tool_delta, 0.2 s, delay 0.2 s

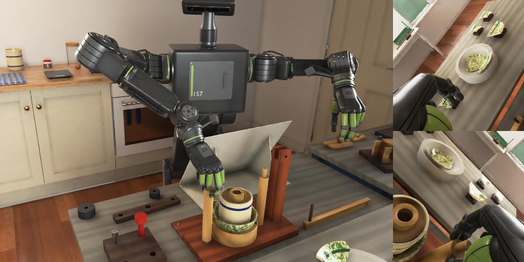R 52 517 843, 0 100 -1, 64 -1 -77, 23, tips 15 26 124, 24 64 125, 6 65 126, -10 40 66, -22 39 59. L 448 385 974, 0 100 0, -5 0 100, 54, tips 15 -12 124, 24 -81 126, 6 -82 125, -10 -40 66, -22 -39 60. Base. Camera 1483, 1 37 93, 100 -3 0

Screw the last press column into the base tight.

R501500501501500544483t502518496i499493498m499492497r500500495l501501497 L500500500500500500499t500500500i500500500r500500500l500500500 B500500500
